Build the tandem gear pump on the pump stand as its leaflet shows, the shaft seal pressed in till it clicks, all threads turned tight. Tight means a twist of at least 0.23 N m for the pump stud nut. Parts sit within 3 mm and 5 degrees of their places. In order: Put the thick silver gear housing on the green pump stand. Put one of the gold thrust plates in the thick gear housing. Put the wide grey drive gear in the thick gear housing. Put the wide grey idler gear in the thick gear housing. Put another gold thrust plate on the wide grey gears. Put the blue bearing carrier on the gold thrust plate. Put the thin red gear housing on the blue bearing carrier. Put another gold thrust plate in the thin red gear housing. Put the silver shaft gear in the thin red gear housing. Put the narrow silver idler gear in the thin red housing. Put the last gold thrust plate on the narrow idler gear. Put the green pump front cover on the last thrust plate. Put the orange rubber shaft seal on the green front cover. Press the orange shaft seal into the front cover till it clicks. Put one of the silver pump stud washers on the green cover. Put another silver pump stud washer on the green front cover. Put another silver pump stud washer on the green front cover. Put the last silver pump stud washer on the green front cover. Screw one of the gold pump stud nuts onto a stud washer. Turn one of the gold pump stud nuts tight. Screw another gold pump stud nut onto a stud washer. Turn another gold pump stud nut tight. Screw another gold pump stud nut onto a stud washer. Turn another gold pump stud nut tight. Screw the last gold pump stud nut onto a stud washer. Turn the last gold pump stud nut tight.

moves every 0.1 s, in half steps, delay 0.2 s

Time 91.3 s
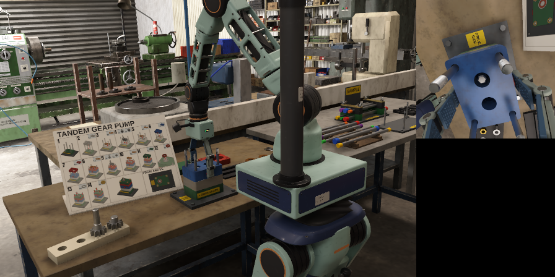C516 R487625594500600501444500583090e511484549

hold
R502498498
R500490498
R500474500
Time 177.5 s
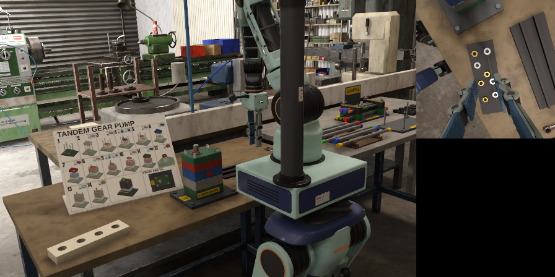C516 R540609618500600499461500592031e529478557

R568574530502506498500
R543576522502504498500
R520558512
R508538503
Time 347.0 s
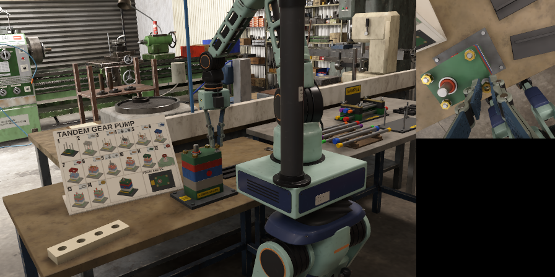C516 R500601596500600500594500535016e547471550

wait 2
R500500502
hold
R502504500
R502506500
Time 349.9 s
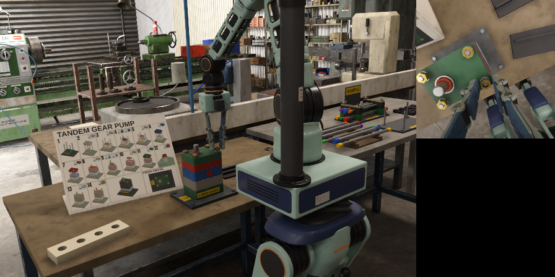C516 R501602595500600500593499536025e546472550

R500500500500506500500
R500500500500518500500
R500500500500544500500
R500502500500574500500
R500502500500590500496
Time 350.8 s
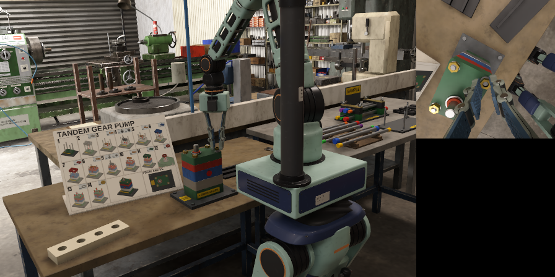C516 R501602595500600500595500470016e544471549

R500504500500596500500
R500504500500596500500
R500504500500594500500
R500502500500596500500
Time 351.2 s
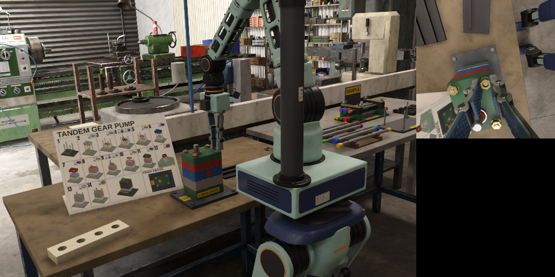C516 R501603594500600500552500414016e542471547

R500502500500594500500
R500502500500596500500
R500504500500596500500
R500504500500596500500
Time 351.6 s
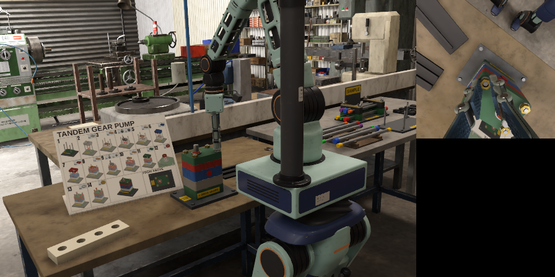C516 R501603594500600500483500401016e540471545

R498502500500594500500
R500502500500594500500
R500504500500594500500
R500504500500594500500
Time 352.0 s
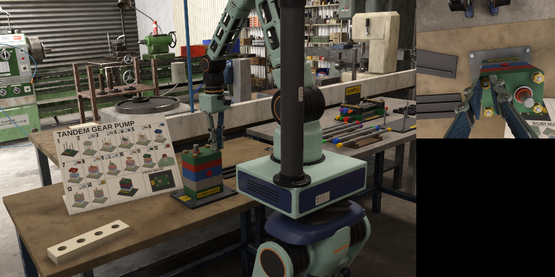C516 R501603594500600500422500437016e538471544

R500502500500594500500
R500502500502596500500
R500502500502596498500
R500504500500594500500
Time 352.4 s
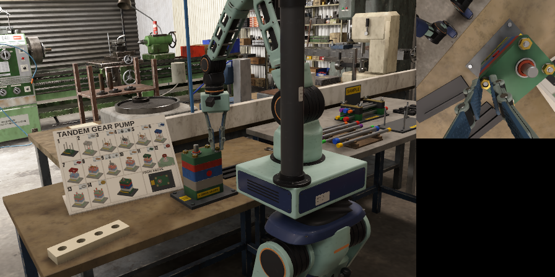C516 R501603595500600500400500503016e536471543

R500504500500596500500
R500502500500596500500
R500502500500596500500
R500502500500594500500
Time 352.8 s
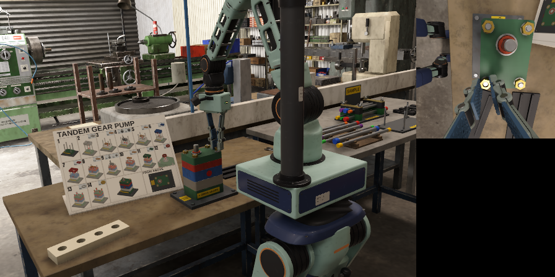C516 R501603594500600500427500568016e534471541

R500504500500594500500
R500504500500596500500
R500502500500592500500
R500502500500562500500
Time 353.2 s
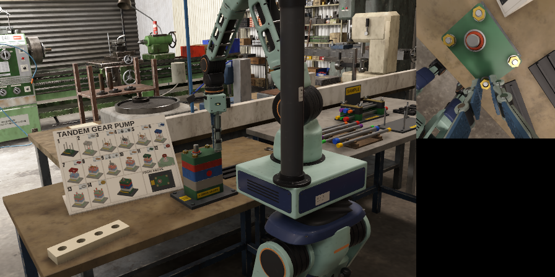C516 R501603595500600500490500599016e532471540

hold
hold
hold
R500502500500490500510
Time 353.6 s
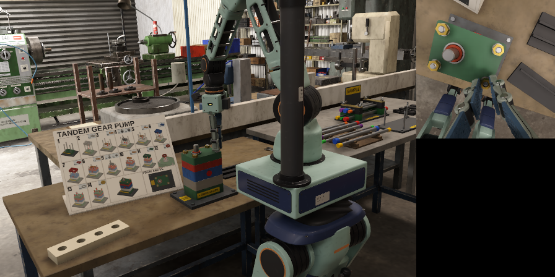C516 R501603595500600500536500593016e530472539

R500502500500474500500
R500502500500438500500
R498500500500404500500
R500498502500388500500
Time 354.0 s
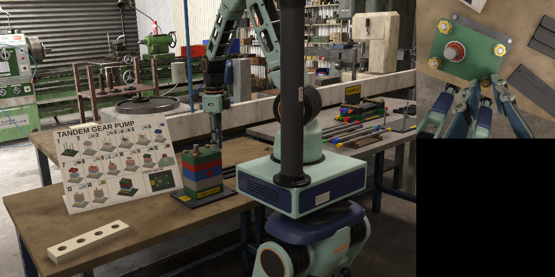C516 R501603595500600500528500596027e530472539

R500498502500386500500
R500500500500388500500
R500500500500386500500
R500500500500386500500
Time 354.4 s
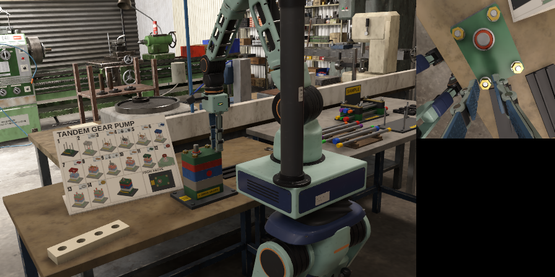C516 R501603595500600500452500588026e533471541

R500500500500388500500
R500500500498384500500
R500500500498384500500
R500500500500386500500
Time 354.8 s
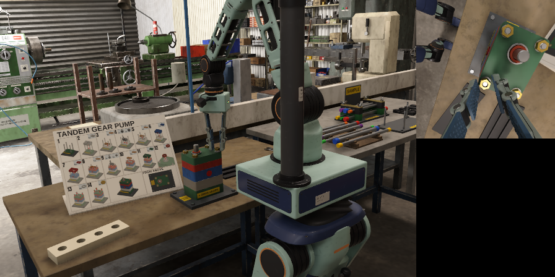C516 R501603595500600501402500522026e535471542

R500500500500386500500
R500500500500384500500
R500500500500386500500
R500500500500384500500
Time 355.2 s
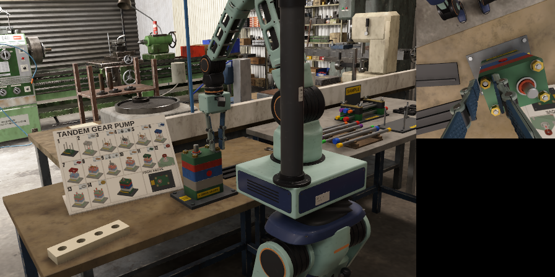C516 R501603595500600500420500440026e538471544

R500498500500386500500
R500500500500386500500
R500500500500388500500
R500500500500388498500
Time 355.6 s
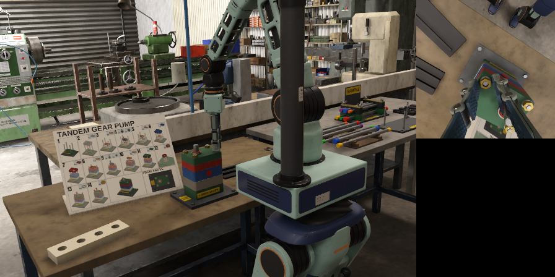C516 R501603595500600501494501400026e540471546

R500500500500386498500
R500500500498384500500
R500500500498388500500
R500500500500388500500
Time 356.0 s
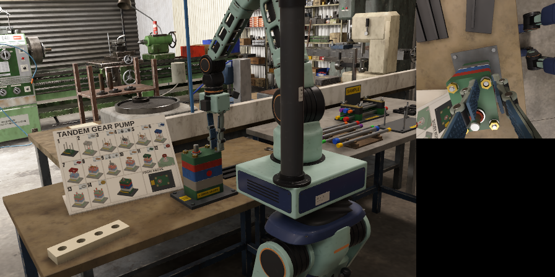C516 R501603595500600501572500430026e543471547

R500500498500396500500
R502500500500434500500
hold
R500500500500496500500
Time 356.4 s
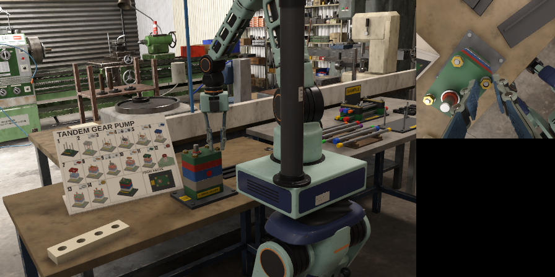C516 R501603594500600500600500506026e545472550

hold
hold
R500500500500510500488
R500500500500526500500
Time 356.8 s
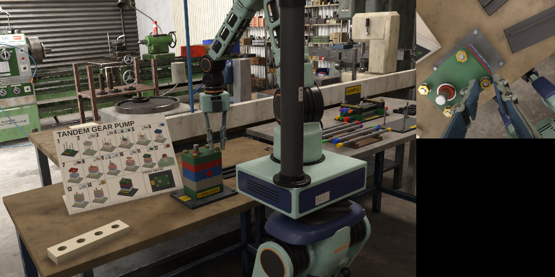C516 R501603594500600500599500517026e546472550

R500500502500564500500
R500500502500600500500
R500500500500614500500
R500500500502618500497
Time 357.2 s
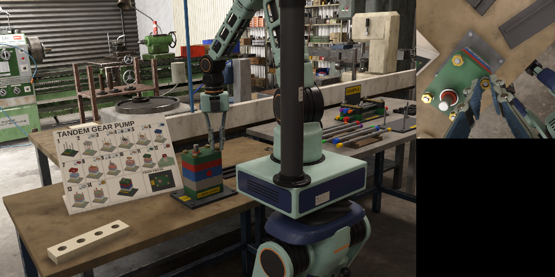C516 R501603595500600500600500492017e545472549

R500500500502618500497
R500500500500618500500
R500500500500620500500
R500500500500620500500
